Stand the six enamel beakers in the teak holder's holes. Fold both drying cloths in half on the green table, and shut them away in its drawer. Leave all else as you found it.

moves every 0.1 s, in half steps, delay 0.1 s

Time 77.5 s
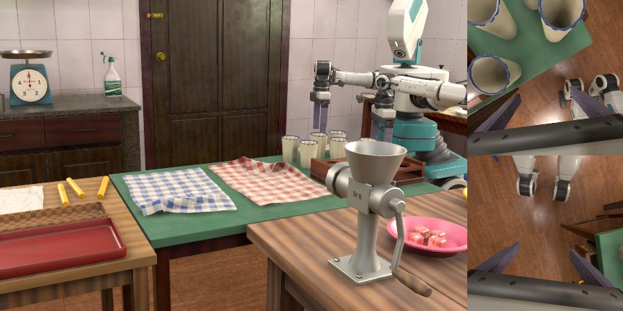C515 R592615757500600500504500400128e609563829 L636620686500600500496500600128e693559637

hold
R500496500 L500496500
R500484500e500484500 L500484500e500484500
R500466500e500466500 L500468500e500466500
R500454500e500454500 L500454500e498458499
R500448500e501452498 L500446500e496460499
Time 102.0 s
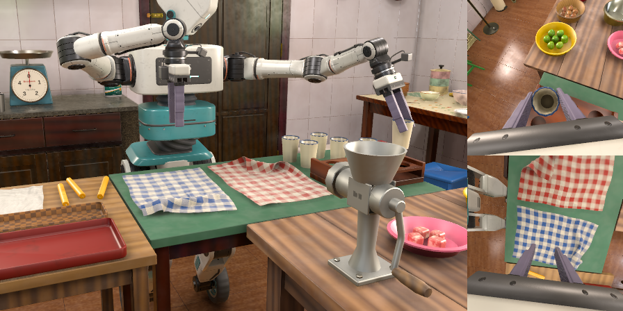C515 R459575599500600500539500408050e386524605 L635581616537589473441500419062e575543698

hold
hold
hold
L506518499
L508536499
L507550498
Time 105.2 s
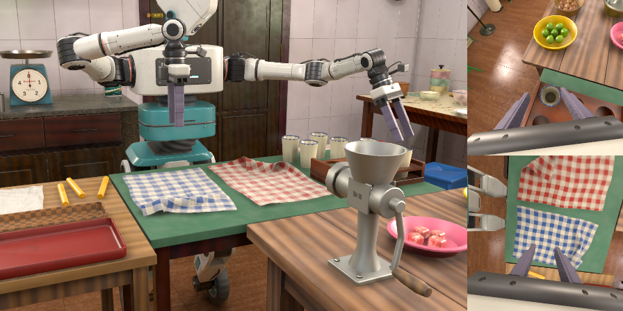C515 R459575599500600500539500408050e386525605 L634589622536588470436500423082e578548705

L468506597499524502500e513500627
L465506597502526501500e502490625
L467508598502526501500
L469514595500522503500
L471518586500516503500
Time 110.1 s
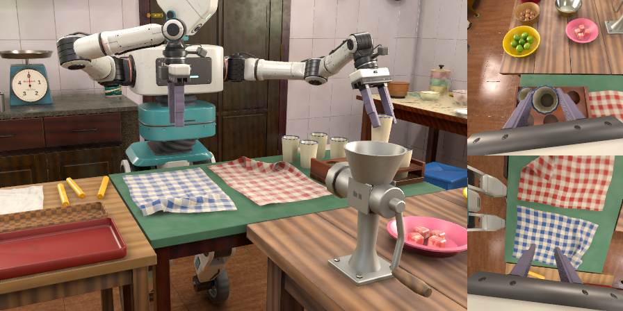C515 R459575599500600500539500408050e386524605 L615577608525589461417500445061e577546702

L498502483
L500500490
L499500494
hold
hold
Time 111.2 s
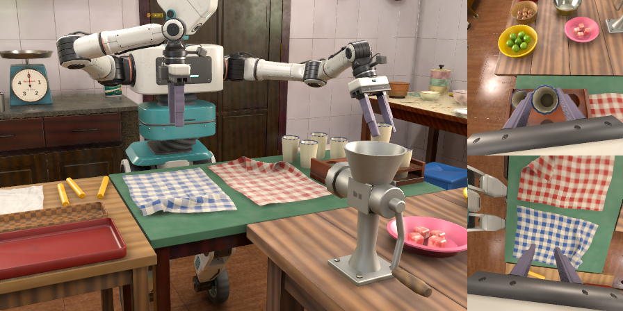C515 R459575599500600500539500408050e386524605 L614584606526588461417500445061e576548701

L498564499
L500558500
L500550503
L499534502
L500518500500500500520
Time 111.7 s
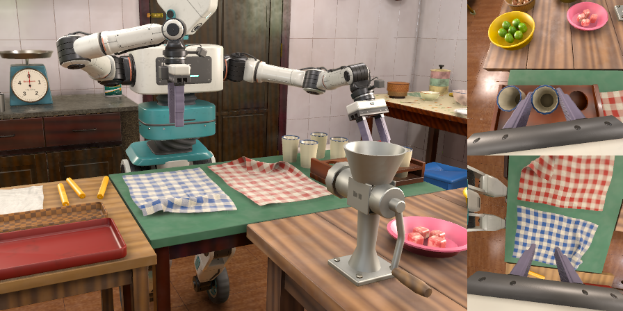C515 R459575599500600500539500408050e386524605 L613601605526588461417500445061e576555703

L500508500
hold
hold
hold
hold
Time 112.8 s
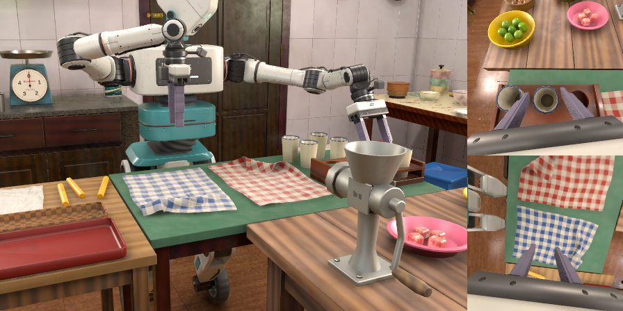C515 R459575599500600500539500408050e386525605 L613599606526588461417500445081e577554703

L463450535503500502500
L438482561505500504500
L428500576505500504500
L424506578506500505500
L423506577508500506500
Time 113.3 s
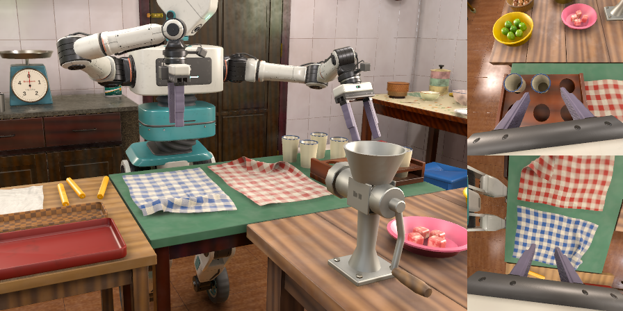C515 R459575599500600500539500408050e386525605 L602589617525589463417500445081e580551714

L422506578506500505500
L422508578506500505500
L422508578508502506500
L424512575508502506500e498486554
L429516572506500505500
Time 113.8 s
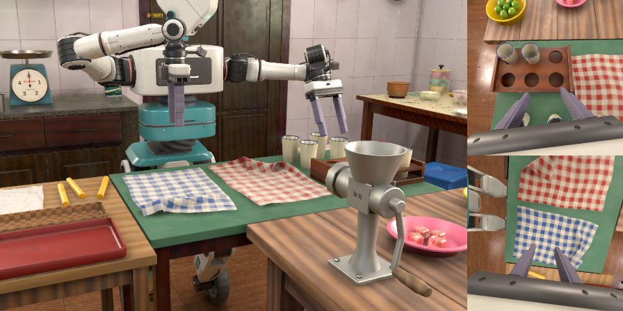C515 R459575599500600500539500408050e386525605 L581590638522592467417500445081e581550730

L444520555
L463520537
L478516521
L486510512
L494506505
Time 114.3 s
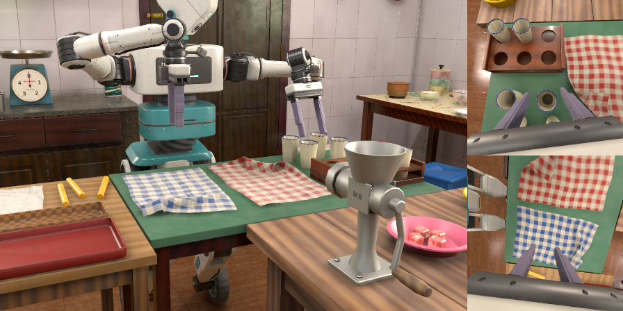C515 R459575599500600500539500408050e386524605 L568594651520593469417500445081e579548740

hold
hold
hold
L500514500
L500530500
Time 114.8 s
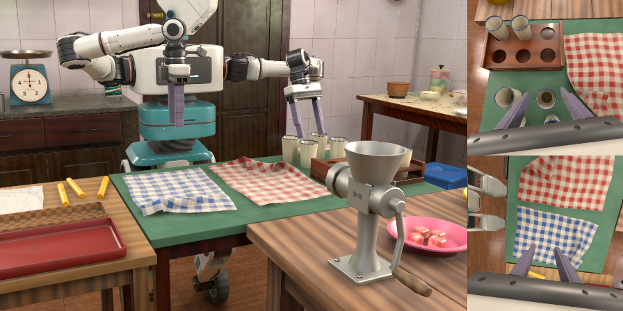C515 R459575599500600500539500408050e386524605 L567595652520593470417500445081e579548741

L500542503
L500544503
L500538503
L500530500
L500520500
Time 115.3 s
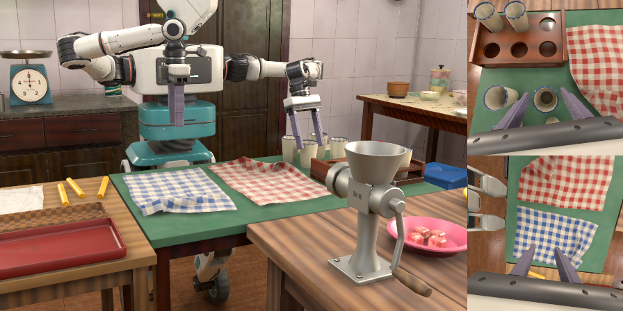C515 R459575599500600500539500408050e386524605 L567606652520593470416500445081e579549743

L500512500
hold
hold
L500500500500500500469
hold
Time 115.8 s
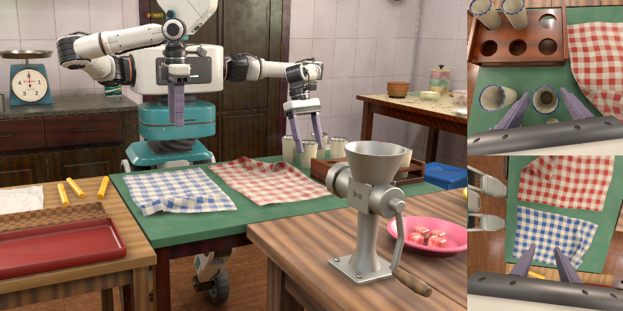C515 R459575599500600500539500408050e386524605 L567608652520593470416500445081e579549743

hold
hold
hold
hold
L500478500
L500452500
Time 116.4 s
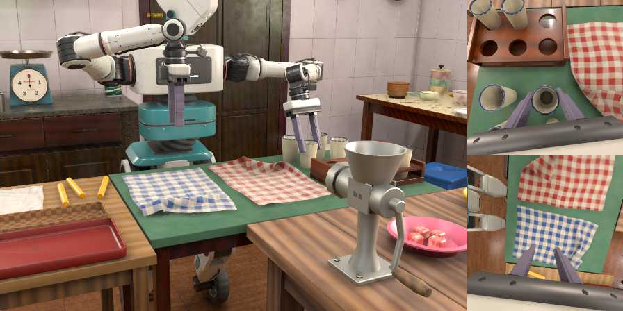C515 R459575599500600500539500408050e386524605 L567608652520593470417500445061e579549743

L500424500
L501404496
L510406477
L519424456e510494435
L532458429
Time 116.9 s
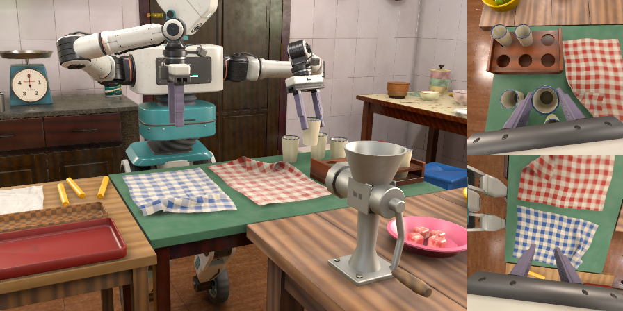C515 R459575599500600500539500408050e386524605 L568586649519593470416499445061e580548738

L541488408
L544506398
L545510396
L547510397
L547508397
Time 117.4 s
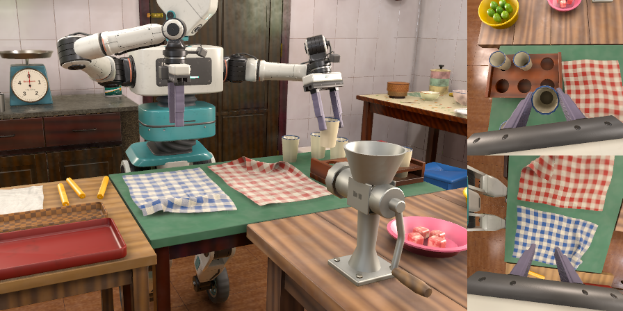C515 R459575599500600500539500408050e386525605 L580584624519594471416500445061e580549714

L546508399
L543508402
L536506421e472484432
L527506442
L518502463
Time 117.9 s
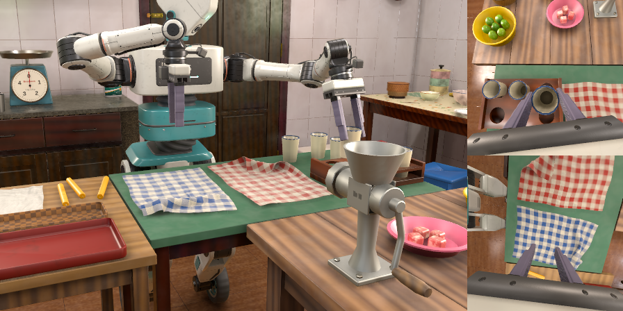C515 R459575599500600500539500408050e386524605 L590585600519594471416500445061e572547691

L510504480
L506502489
L504502495
L502500497
hold
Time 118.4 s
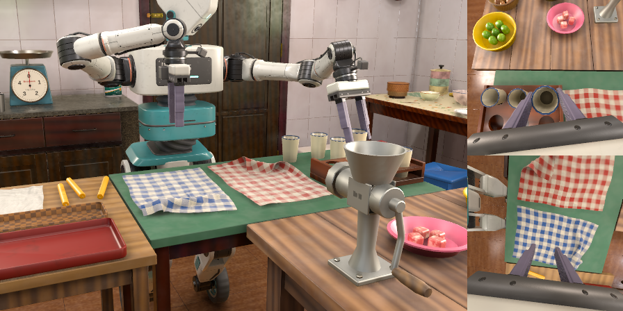C515 R459575599500600500539500408050e386524605 L592586595520593470416500445061e569546686

hold
hold
L499520502
L500540503
L502556501
L500558500
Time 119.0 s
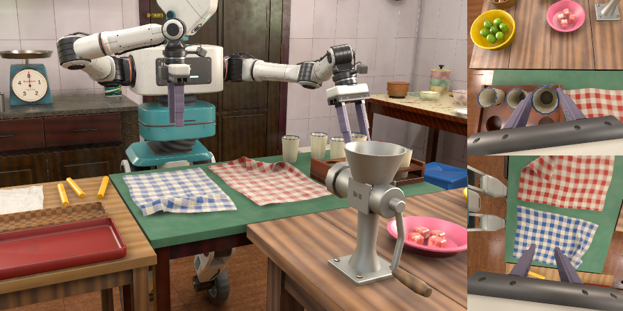C515 R459575599500600500539500408050e386524605 L592590595520593470417500445061e570548687

L499554502
L499546502
L499532502
L502518501500500500520
hold
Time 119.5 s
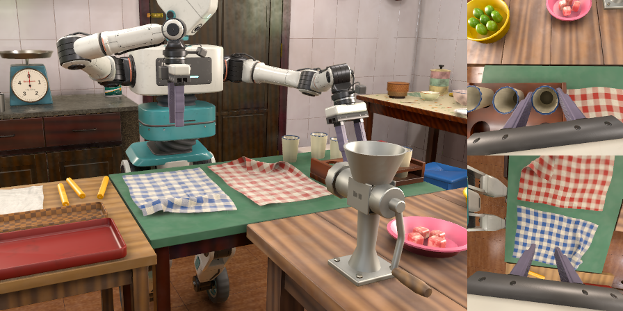C515 R459575599500600500539500408050e386524605 L592603595520593470416500445061e570555689

L500502500
L500502500
hold
hold
hold
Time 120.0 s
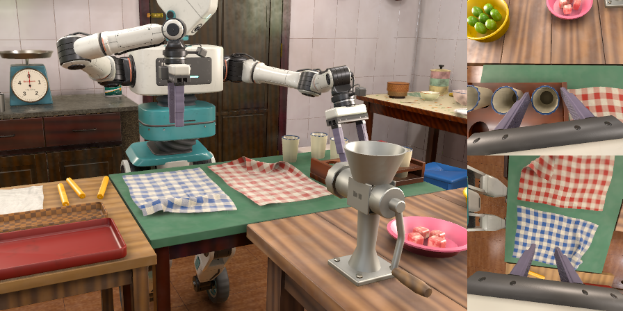C515 R459575599500600500539500408050e386524605 L592604596520593470416500445081e570555689

hold
L500476500
L500452500
L499432507
L501430521502500501500
L503454558503500502500e524480544
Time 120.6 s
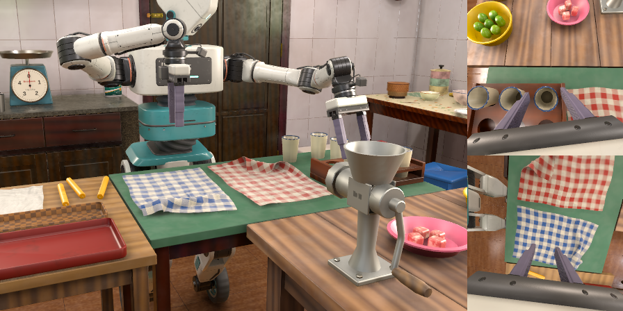C515 R459575599500600500539500408050e386524605 L592595596520593470416500445081e571551689

L504484592505500504500e537494579
L507502612505500504500
L506506613506500505500
L505506615506500505500
L503506614506500505500
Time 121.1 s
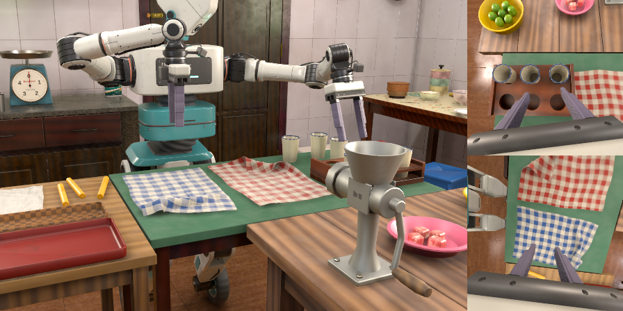C515 R459575599500600500539500408050e386524605 L594589620518595473417500445081e579550709

L505506615509500505500
L506506613509500505500
L504512612506500505500
L505514605505500504500
L503518584505500504500
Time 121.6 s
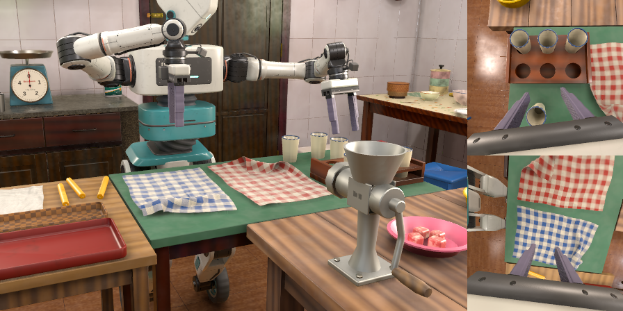C515 R459575599500600500539500408050e386524605 L595591650515596478417500445081e580548737

L501520557
L501516534
L501508518
L499504507
hold
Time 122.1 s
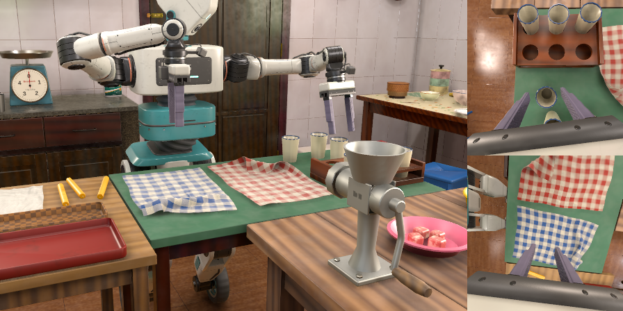C515 R459575599500600500539500408050e386524605 L596595665513597480417500445081e577545752

hold
L500516500
L500532500
L500542503
L500544503
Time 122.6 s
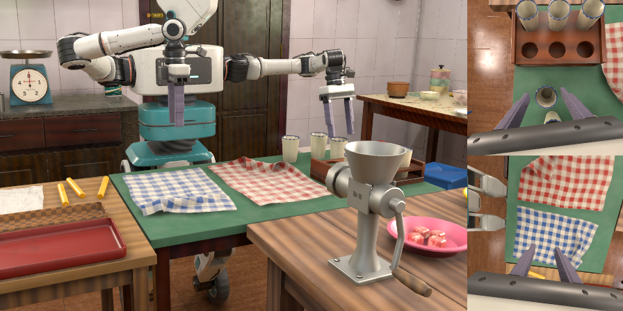C515 R459575599500600500539500408050e386524605 L595598665513597480417500445081e576545752

L499538502
L499532502
L499522502
L500512500
hold
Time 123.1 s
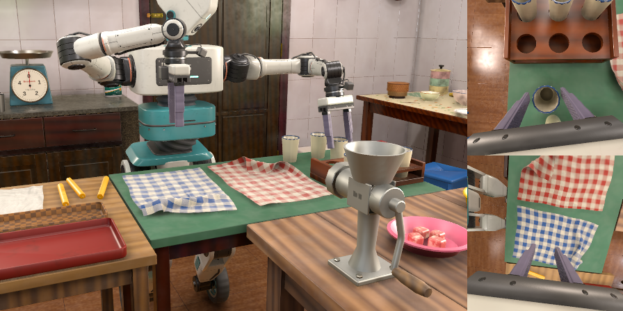C515 R459575599500600500539500408050e386524605 L595608666513597480417500445081e576545754

L500502500
L500500500500500500469
L500500500
hold
hold
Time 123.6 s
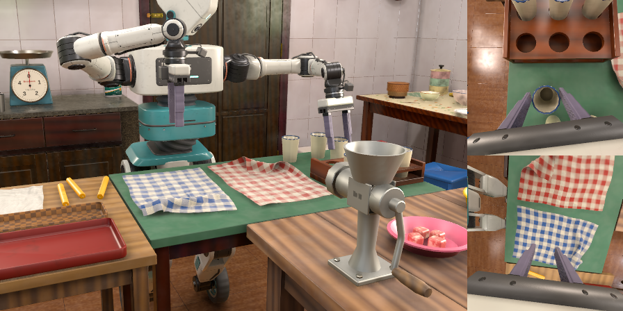C515 R459575599500600500539500408050e386524605 L595609666513597480417500445063e576545754

hold
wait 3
L500480500
L500458500
L500432500
L501414498
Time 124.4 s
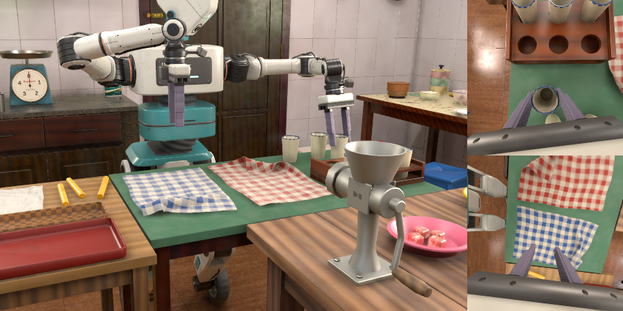C515 R459575599500600500539500408050e386524605 L595604666513597480417500445061e576544753

L509408492
L519418482
Re500500500 L542450459e516508437
L563484438
L574504428
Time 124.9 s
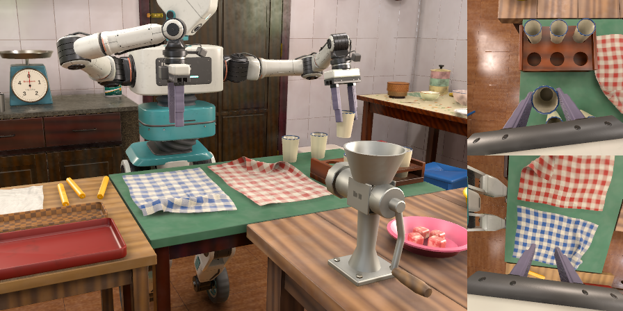C515 R459575599500600500539500408050e386524605 L600584661512597480417499445061e579546743

L574512428
L571510431
L566510437
L551508451
L536506467
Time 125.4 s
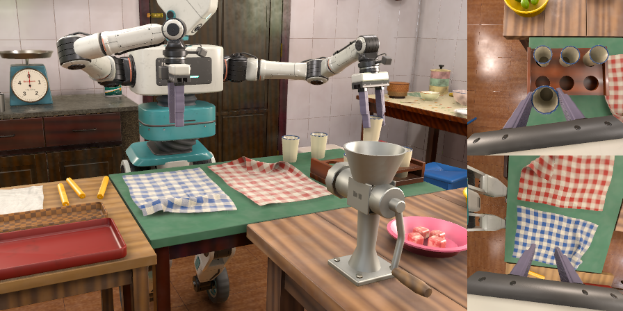C515 R459575599500600500539500408050e386524605 L619585643512597480416499445061e580548719

L522504482
L513502490
L508502493
L505500496
hold
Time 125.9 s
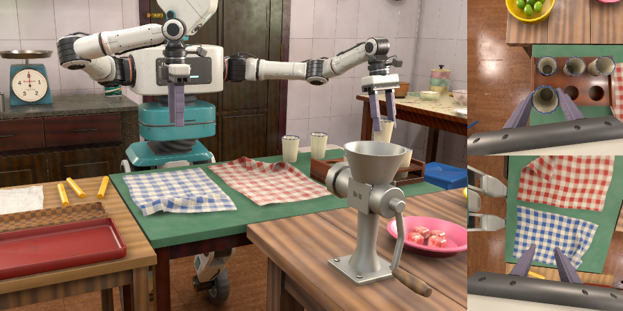C515 R459575599500600500539500408050e386524605 L624586637513597480417500445061e579547711

L500500500
hold
hold
L498520503
L495540504
L498554503
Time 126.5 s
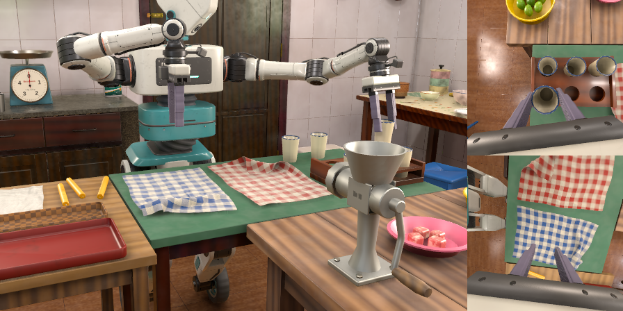C515 R459575599500600500539500408050e386524605 L624588637513597480417500445061e579548712

L499558502e501516521
L500554500
L500544500
L498530499
L500518500500500500520
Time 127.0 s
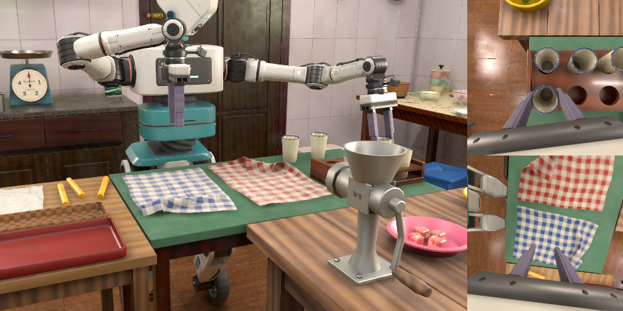C515 R459575599500600500539500408050e386524605 L624602638513597480417500445061e580552716

L500508500
hold
hold
hold
hold
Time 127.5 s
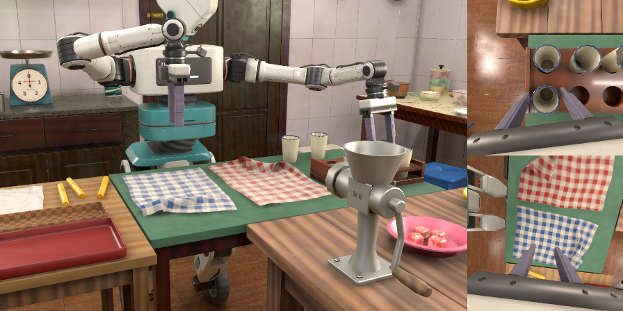C515 R459575599500600500539500408050e386524605 L624605638513597480417500445081e580553716

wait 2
L500478500
L500456500
L498436503
L490430510
L467450535
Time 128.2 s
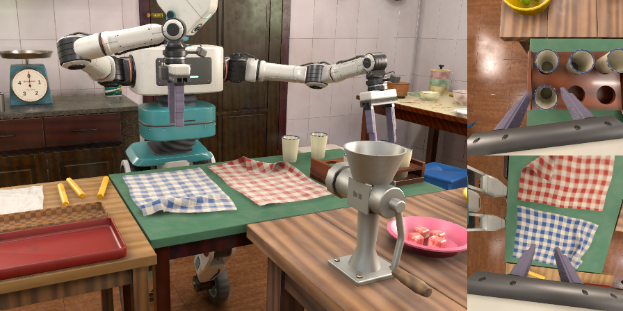C515 R459575599500600500539500408050e386524605 L624596638513597480417500445081e580550715

L445478561
L434498575
L429504579
L426506579
L426506579
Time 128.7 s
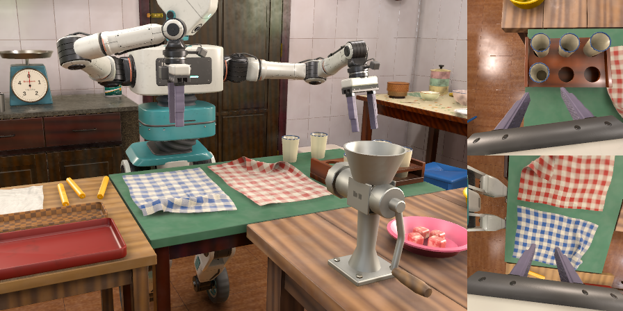C515 R459575599500600500539500408050e386524605 L610590653514597480417501445081e580549735

L427506578
L427506578
L428510576500500503500e463470590
L432516571
L447520555
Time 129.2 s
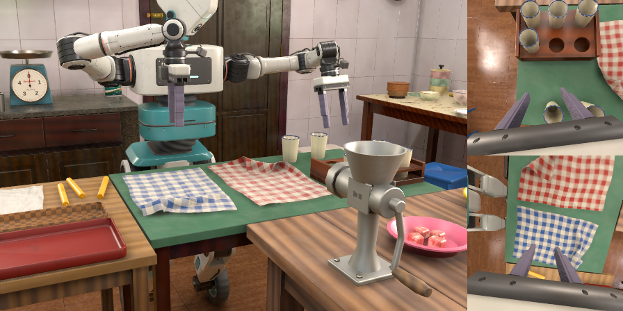C515 R459575599500600500539500408050e386524605 L590591674515597480417501445081e573541761

L463520537
L478514521
L489508511
L495506506
hold
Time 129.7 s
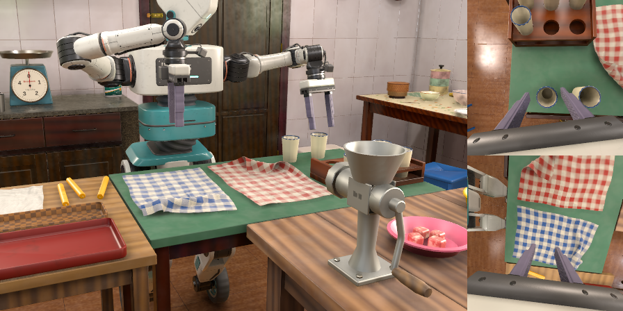C515 R459575599500600500539500408050e386524605 L581595684514597480417500445081e566537772

L500500500
hold
L500502500
L500514500
L500528500
L500540500
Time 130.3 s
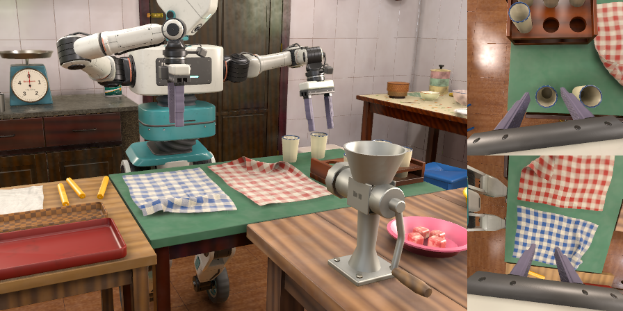C515 R459575599500600500539500408050e386524605 L581597684513597480417500445081e566537772

L497546500
L497540500
L499530502
L500518500
L500512500
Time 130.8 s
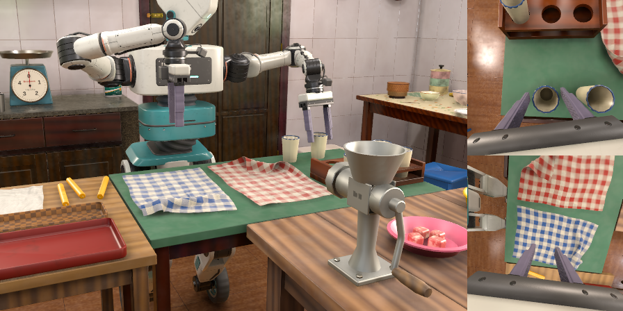C515 R459575599500600500539500408050e386524605 L581607684513597480417500445081e565536772

hold
hold
L500500500500500500470
hold
hold
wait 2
